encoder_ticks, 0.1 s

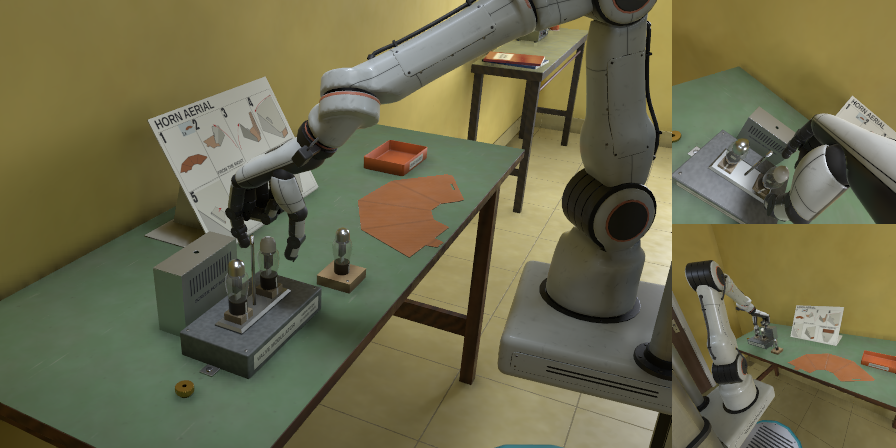R joints -32 4 114 -49 44 52, 572 247 146, 0 0 -100, 100 -9 0, 44, tips 21 21 177, 22 112 179, 8 62 105, -14 57 94, -30 55 84. Torso joints 462. Camera 99 1145 667, 33 -84 -43, -93 -37 2
1679,2091,3343,1492,2544,2635,44,21,21,177,22,112,179,8,62,105,-14,57,94,-30,55,84,462

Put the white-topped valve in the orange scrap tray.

1679,2090,3344,1492,2544,2636,43,21,23,177,22,110,179,8,63,104,-14,57,94,-30,55,84,462
